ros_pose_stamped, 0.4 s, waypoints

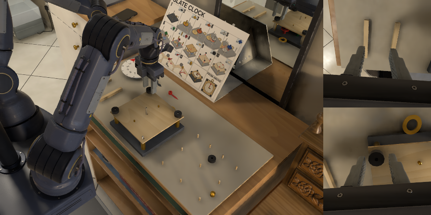R 505 -40 111, 0 0 -100, 0 -100 0, 38. L 441 162 140, 0 -1 -100, 1 -100 1, 40. Base. Camera -46 -748 914, 46 53 -71, 76 -65 1
right_pose: {position: {x: 0.5046, y: -0.0404, z: 0.1114}, orientation: {x: 1.000, y: 0.002, z: -0.001, w: 0.000}}
right_gripper: {position: 0.0379}
left_pose: {position: {x: 0.4414, y: 0.1623, z: 0.1397}, orientation: {x: 1.000, y: 0.004, z: 0.001, w: 0.004}}
left_gripper: {position: 0.0401}
base: {forward: 0.0000, left: 0.0000, turn_left: 0.000}

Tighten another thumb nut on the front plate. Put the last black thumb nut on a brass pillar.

right_pose: {position: {x: 0.5033, y: -0.1181, z: 0.1240}, orientation: {x: 1.000, y: 0.002, z: -0.002, w: 0.000}}
right_gripper: {position: 0.0439}
left_pose: {position: {x: 0.4466, y: 0.1439, z: 0.1402}, orientation: {x: 0.997, y: 0.075, z: 0.001, w: 0.005}}
left_gripper: {position: 0.0441}
